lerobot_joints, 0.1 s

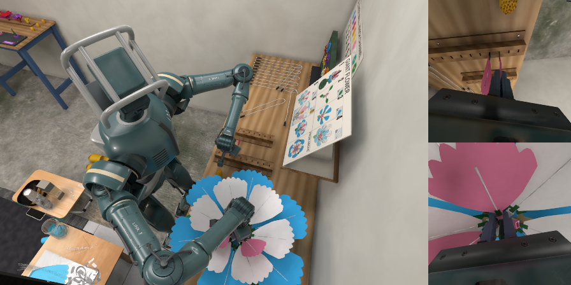R joints 104 37 -119 106 -81 75 -159, 420 -178 951, -10 -9 -99, -67 74 0, 16. L joints 93 34 -118 126 -102 97 -16, 313 215 919, -1 49 -87, -94 30 18, 2. Torso joints 442. Base. Camera 453 -434 1877, -19 56 -81, 96 28 -3
{"right_j1.pos": 104.1, "right_j2.pos": 36.8, "right_j3.pos": -119.2, "right_j4.pos": 105.5, "right_j5.pos": -81.0, "right_j6.pos": 74.7, "right_j7.pos": -158.6, "right_grip.pos": 15, "left_j1.pos": 92.6, "left_j2.pos": 34.3, "left_j3.pos": -117.8, "left_j4.pos": 126.1, "left_j5.pos": -101.7, "left_j6.pos": 96.7, "left_j7.pos": -16.5, "left_grip.pos": 1, "t1.pos": 442.3, "forward.pos": 0.0, "left.pos": 0.0, "turn_left.pos": 0.0}

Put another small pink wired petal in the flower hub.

{"right_j1.pos": 105.0, "right_j2.pos": 36.6, "right_j3.pos": -118.4, "right_j4.pos": 105.1, "right_j5.pos": -79.8, "right_j6.pos": 75.9, "right_j7.pos": -158.9, "right_grip.pos": 15, "left_j1.pos": 94.3, "left_j2.pos": 34.8, "left_j3.pos": -116.6, "left_j4.pos": 127.8, "left_j5.pos": -100.0, "left_j6.pos": 98.2, "left_j7.pos": -15.8, "left_grip.pos": 0, "t1.pos": 442.5, "forward.pos": -0.1, "left.pos": 0.0, "turn_left.pos": 0.0}
